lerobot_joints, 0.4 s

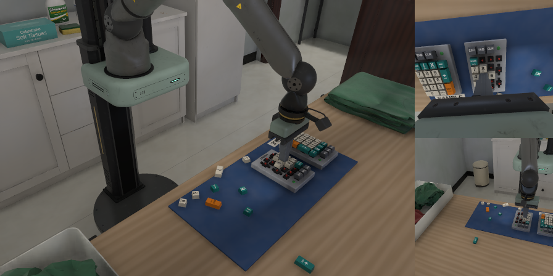R joints 0 51 12 85 -13 45 16, 629 77 52, 0 0 -100, 0 -100 0, 0. Torso joints 522. Base. Camera 978 -572 596, -57 59 -57, 70 71 2
{"j1.pos": 0.3, "j2.pos": 50.9, "j3.pos": 11.7, "j4.pos": 85.4, "j5.pos": -12.7, "j6.pos": 45.0, "j7.pos": 16.0, "grip.pos": 0, "t1.pos": 521.9, "forward.pos": 0.0, "left.pos": 0.0, "turn_left.pos": 0.0}

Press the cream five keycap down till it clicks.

{"j1.pos": 0.1, "j2.pos": 52.9, "j3.pos": 11.3, "j4.pos": 84.9, "j5.pos": -12.9, "j6.pos": 43.9, "j7.pos": 16.0, "grip.pos": 0, "t1.pos": 520.8, "forward.pos": 0.0, "left.pos": -0.1, "turn_left.pos": 0.0}
